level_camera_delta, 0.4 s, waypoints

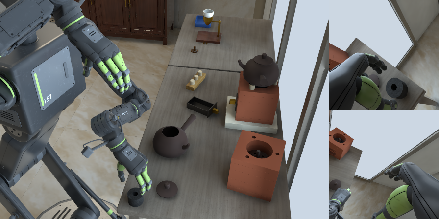R -145 481 742, 0 100 0, 90 0 -44, 96, tips 15 -12 123, 21 106 124, 4 106 125, -13 107 122, -28 104 102. L -105 899 764, 1 100 0, -84 1 55, 68, tips 15 -5 124, 24 -88 125, 7 -88 126, -10 -40 66, -22 -39 60. Base. Camera 984, 0 62 79, 100 0 0

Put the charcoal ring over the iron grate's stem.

R500500500500500500500 L503544500499498501500t500500500i500500500m500500500r500500500l500500500 B500500500
